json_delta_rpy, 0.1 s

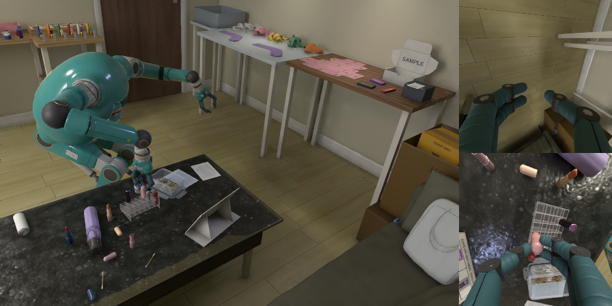R 431 -414 556, -5 4 -100, -90 43 6, 10, tips 0 -14 145, 12 14 147, -12 13 147. L 560 414 575, 47 19 -86, 67 56 48, 27, tips 0 23 145, 12 -21 146, -12 -21 146. Base. Camera 895 -1522 1438, -9 85 -51, 99 14 6

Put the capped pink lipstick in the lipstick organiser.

{"right": {"position": {"x": 1.0, "y": 2.7, "z": -3.8}, "rotation": {"roll": 0.1, "pitch": 0.2, "yaw": 1.1}, "grip": 0.00}}
